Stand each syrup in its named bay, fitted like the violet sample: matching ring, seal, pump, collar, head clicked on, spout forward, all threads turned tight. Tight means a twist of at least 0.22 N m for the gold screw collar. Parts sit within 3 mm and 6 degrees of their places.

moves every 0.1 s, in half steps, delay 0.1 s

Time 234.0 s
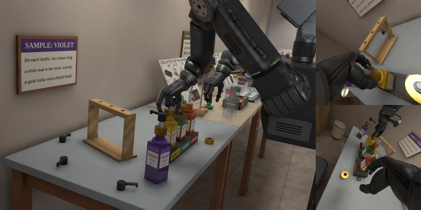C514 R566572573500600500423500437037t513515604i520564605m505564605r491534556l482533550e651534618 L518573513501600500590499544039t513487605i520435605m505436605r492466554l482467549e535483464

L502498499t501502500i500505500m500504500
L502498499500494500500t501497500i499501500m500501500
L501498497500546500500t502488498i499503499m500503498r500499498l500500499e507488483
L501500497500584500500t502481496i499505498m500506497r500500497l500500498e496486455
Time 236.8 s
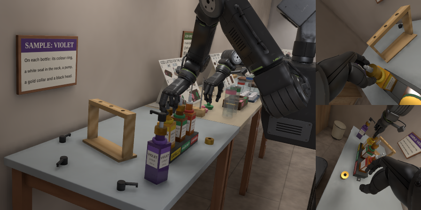C514 R566572573500600500423500437037t513515604i520564605m505564605r491534556l482533550e650534618 L518573513500600500579500561025t514480604i519439605m505445604r492466548l482466544e542480471

L500500500500566500500e461512439
L501500497502566499500e462516435
L501500497500566500500
L501500497500566500500
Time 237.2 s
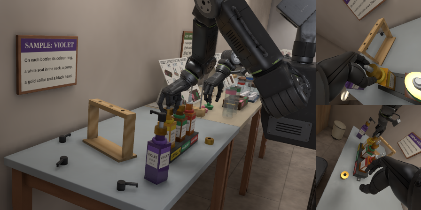C514 R566572573500600500422500437037t513515604i520564605m505564605r491534556l482533550e651534618 L518573513500600500596500527025t514480604i519439605m505445604r492465548l482465543e537481461

L501500497500566500500e462528429
L501500497502566499500t501469488r500499499l500499499e457538422
L501500497502566499500e451552416
L501500497502566499500e451564411
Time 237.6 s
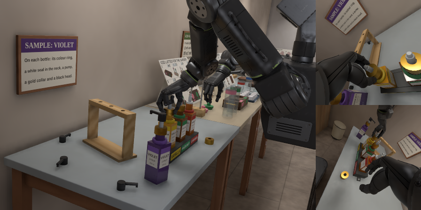C514 R566572573499600500422500437037t513515604i520564605m505564605r491534556l482533550e651534618 L518573513500600499599500489025t514480604i519439605m505445604r492465547l482465543e531485450

L501500497500566500500e451576411
L501500497500566500500e458578413
L499500498500566500500
L499500498502566499500
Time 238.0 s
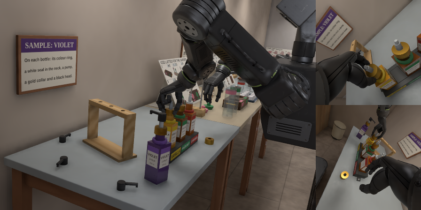C514 R566572573500600500422500437037t513515604i520564605m505564605r491534556l482533550e651534618 L518573513500600499588500452025t513480604i519439605m505445604r492464547l481465542e523495436

L501498497502566499500e489554434
L501498497502562499500
L501498497503542501500
hold
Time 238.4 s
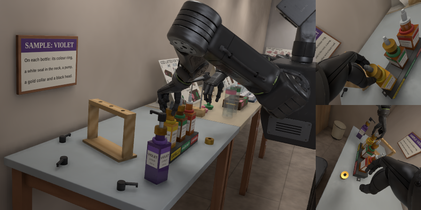C514 R566572573500600500422500437037t513515604i520564605m505564605r491534556l482533550e651534618 L518573513500600500564500423025t513479604i519439605m505445604r492464547l481465542e521504424

L504498499500508500500
Lt500470488m500510496
L502498499500502500500
L502500499
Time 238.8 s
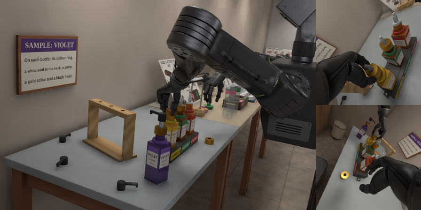C514 R566572573500600500423500437037t513515604i520564605m505564605r491534556l482533550e651534618 L518573513500600500557500418024t514479604i518439605m505445604r492464547l481465542e521506422

hold
Lt499470488
hold
L504500499500504500500
L504500499500510500500
